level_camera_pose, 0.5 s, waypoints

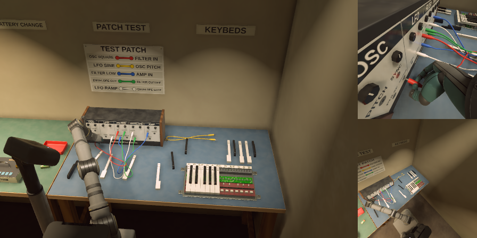R -471 1201 1467, -23 80 56, 93 35 -12, 0, tips 15 29 91, 16 45 91, 6 38 52. Base. Camera 1244, 0 58 81, 100 0 0
R382800617477580556593535488000t500500500i500500500m500500500 B500500500

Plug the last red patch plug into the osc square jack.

R382800618t504518489i504484488m500500499
